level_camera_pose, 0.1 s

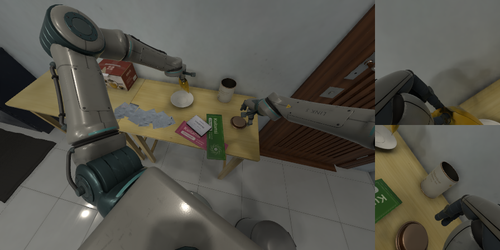R 286 522 391, 11 99 0, -3 0 100, 78, tips 15 1 122, 24 94 122, 6 94 123, -8 31 78, -18 32 70. L -28 508 645, 2 98 18, -14 18 -97, 0, tips 21 -41 121, 21 -56 121, 5 -29 74, -8 -26 67, -19 -29 66. Camera 1370, 0 84 54, 100 0 0
R572631348511599500497500600078t500500500i500500500m500500500r500500500l500500500 L493627411502598518486518403000t500500500i500500500m500500500r500500500l500500500

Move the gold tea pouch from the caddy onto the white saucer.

Ri500500501r500499499 L492634413503598522487522403000t502490496i499511496r499500502l502500499
